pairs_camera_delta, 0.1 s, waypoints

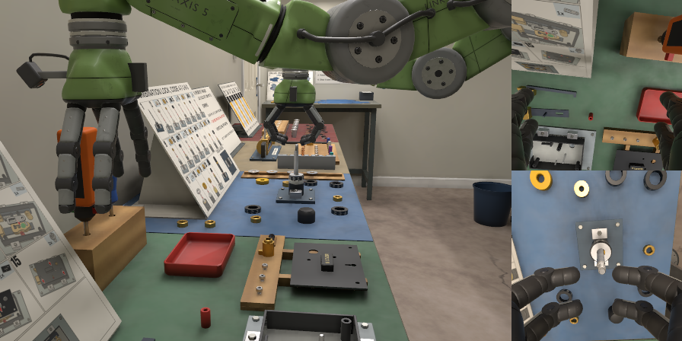R 88 -60 1018, 0 97 25, 99 4 -16, 29, tips 19 -23 131, 18 22 131, -18 23 131, -18 -22 131. L -168 13 513, 1 97 23, 4 -23 97, 126, tips 18 74 147, 18 -74 147, -18 -74 147, -18 74 147. Base. Camera 306, -1 -97 -23

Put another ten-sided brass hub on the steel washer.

R: position x=-22 y=+17 z=-35 rotation rx=-0.3 ry=+4.0 rz=+0.5 grip=-1 thumb thumb_x=+0 thumb_y=+0 thumb_z=+0 index index_x=+0 index_y=+0 index_z=+0 middle middle_x=+0 middle_y=+0 middle_z=+0 ring ring_x=+0 ring_y=+0 ring_z=+0 | L: position x=+0 y=+1 z=+0 rotation rx=+0.2 ry=+0.6 rz=-0.1 | base forward=+0 left=+0 turn_left=+0.0
